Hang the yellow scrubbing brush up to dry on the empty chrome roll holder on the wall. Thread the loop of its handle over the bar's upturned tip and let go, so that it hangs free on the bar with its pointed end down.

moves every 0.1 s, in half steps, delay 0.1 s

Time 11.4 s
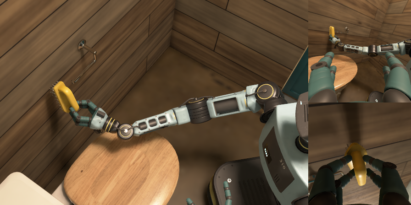C558 R439832451409482537465487407022t519476629i519514629m481521630r481488630e562828448 L561807356464507593590478537112t519566631i519434631m481434631r481566631e633859303

R499500504
R502498501
hold
hold
R507500518500500503500
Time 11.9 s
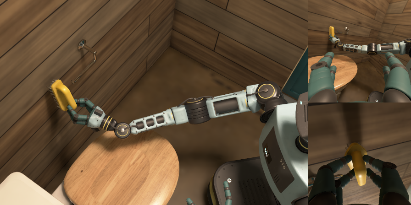C558 R438833452409483537465487407022t519476629i519514629m481521630r481488630e561827448 L561807356464507593590478537112t519566631i519434631m481434631r481566631e633859303

R511502536502500504500
R518504550504500505500 L502500501
R525502553
R534500552
R536498552
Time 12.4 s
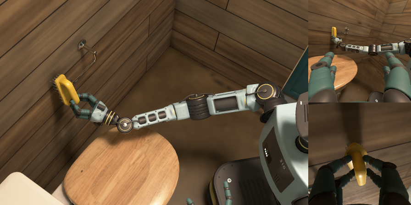C558 R441833461409480537465487407022t519476629i519514629m481521630r481488630e565833458 L561807356464507593590478537112t519566631i519434631m481434631r481566631e633859303

R538496550
R538496550
R538498550498500499500t500507499r500518491
R537500547497500498500
R537506540493500492500
